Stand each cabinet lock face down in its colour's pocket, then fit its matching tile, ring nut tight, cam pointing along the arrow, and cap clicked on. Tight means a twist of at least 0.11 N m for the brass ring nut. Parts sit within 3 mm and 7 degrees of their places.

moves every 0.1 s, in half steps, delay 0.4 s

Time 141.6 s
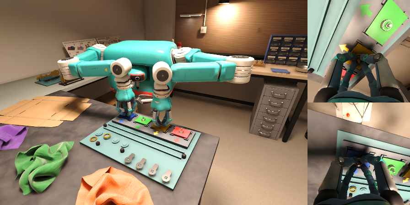C527 R467594409501600501539501408014t500488622i514500622m500515622r484500622e400546437 L508593385500600498433502574014t500514621i515500622m500486622r485500622e579541396

R500502502502612500500 L502500502500612502500
R500502502502612502500 L502500502498612500500
R500502502500612502500i481500489m500479488 L502500502498612500500t500490494
R500502502500612500500t500507496i487500493m500486492r514500492e496504501 L500500502498612500500t500494496i487500492m500513492r513500492
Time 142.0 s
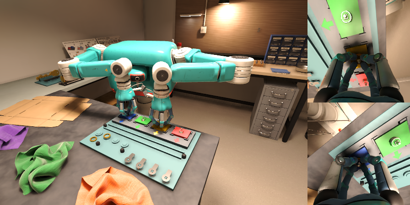C527 R467594409501600501458501409014t500488622i514500622m500515622r484500622e401547437 L508593385500600498509502600014t500514621i515500622m500486622r485500622e578541396

R500500502500604500500t500497500i499500498m500498498r502500498 L502500502500604500500t500503500i499500498m500501498r502500498
R500500502502566500500t500490502i508500501m500507501r494500501 L502500502500566500500t500509502i507500501m500492501r493500501
Rt500489502i509500501m500508501r492500501 Lt500510503i509500502m500490502r492500502e500496500
R502500502500504500500t500488502i510500502m500509502r491500502 Lt500510503i509500502m500490502r490500502
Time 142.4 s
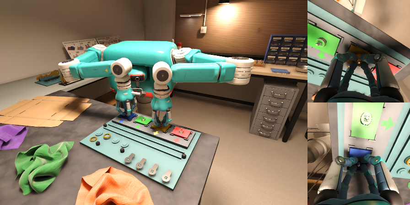C527 R467594409500600501404501471014t500488622i514500622m500515622r484500622e401549437 L508593385500600498580502560014t500514621i515500622m500486622r485500622e579542396

Ri506500501m500505501r495500501 Lt500504501i505500501m500494501
Rt500498500i502500500 L500496500m500498500r498500500
Rt500501500 Lt500499500
R500498500500476500500t500502500i499500500 L500498502500476500500m500501500
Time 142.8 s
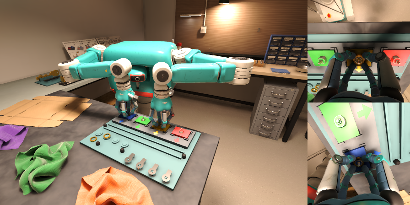C527 R467595409501600502400501510028t500479623i520500622m500520623r480500623e401549437 L508594385500600498597501524029t500522623i521500623m500480623r480500623e579542396

R500498500498432500500 L500498502500434500500i499500500r501500500
R502496502498404500500 L500496502500404500500
R502496502498394500500e500490500 L502496502502394500500
R502498500500392500500 L502498500502392500500
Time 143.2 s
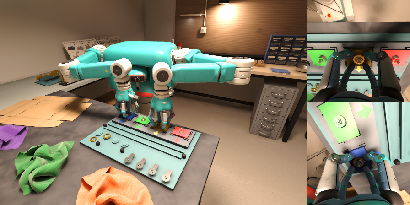C527 R467595409501600501400501507035t500475623i524500623m500523623r477500623e401549437 L508594385500600498596501527034t500524623i524500623m500476623r476500623e579542396

R500498502500392500500 L502498500502392500500
R500498502500392498500 L500498502502394500500
R500496502500392498500 L500496502500392500500
R502496502500392500500 L500496502500392500500
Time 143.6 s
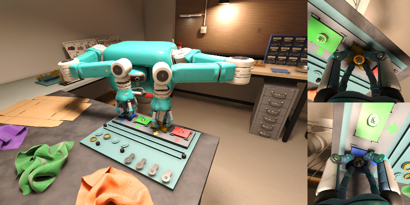C527 R467595409500600501420501440034t500476623i523500623m500523623r477500623e401548437 L508594385500600498556502583033t500523623i523500623m500477623r476500623e579542396

R502496502498392500500e500490500 L500498502502392500500
R502498500498392500500 L502498500502392500500
R500498500500392500500 L502498502502394500500
R502498502500392500500 L502498502502394500500e498496500
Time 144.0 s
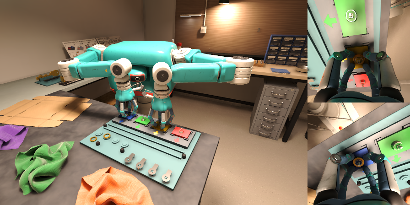C527 R467595409501600501488501401034t500476623i523500623m500523623r477500623e401548437 L508594385500600498478502598033t500523623i523500623m500477623r476500623e579542396

R502496502498392498500e498496500 L500496502502392500500
R500496502498392498500 L500496502500392500500
R500496502500392500500 L500496502500392500500
R502500502500392500500 L502500502502392500500
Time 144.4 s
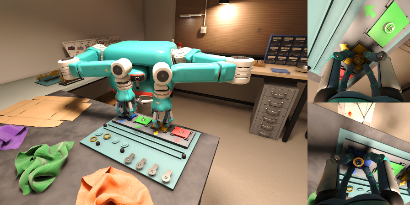C527 R467595409500600501564501423034t500476623i523500623m500523623r477500623e401546437 L508594385500600498415501552033t500523623i523500623m500477623r476500623e579542396

R502496500498394500500 L500498500502394500500
R502496502498392500500 L500496500502394500500
R500496502500392500500 L502496502502392500500
R500496500500392500500 L502498502502392500500
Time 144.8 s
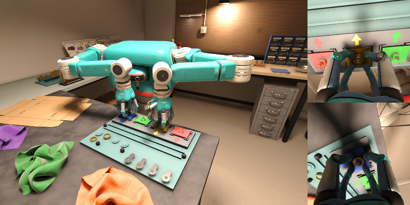C527 R467595409500600501600500494034t500476623i523500623m500523623r477500623e400546437 L507594385500600498404499473033t500523623i523500623m500477623r476500623e579540396

R502496500498392500500e500492500 L500498502502392500500
R502496502498392498500 L500496502502394498500
R500498502500392498500 L500496502502394498500
R500498502500392500500 L500498500500392500500
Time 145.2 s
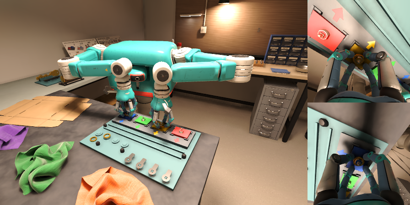C527 R467594409500600501573499568034t500476623i523500623m500523623r477500623e401546437 L508594385499600498453498412033t500523623i523500623m500477623r477500623e579540397

R502498502498392500500 L502498500500392500500
R502496502498418500500 L502496502502418500500e498494500
R500498500500460500500e500496500 L500496502500460500500
hold
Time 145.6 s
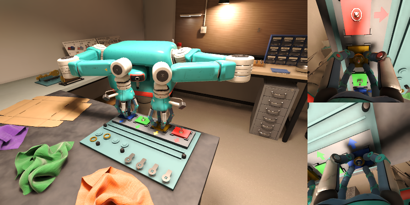C527 R467594409501600501500499600034t500476623i523500623m500523623r477500623e401545437 L507593385500600498531498405033t500523623i523500623m500477623r476500623e579540396

hold
hold
hold
hold
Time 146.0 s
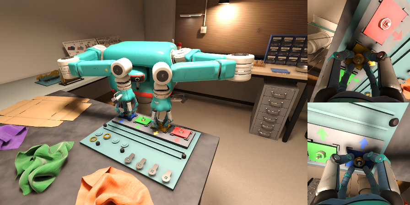C527 R467594409500600501454499589034t500476623i523500623m500523623r477500623e401545437 L507593385500600497572498430033t500523623i523500623m500477623r476500623e579539396

hold
hold
L502500502500500498500t500495500i496500500m500504500r504500500
Lt500494500i495500500m500505500r505500500
L502500500i495500500
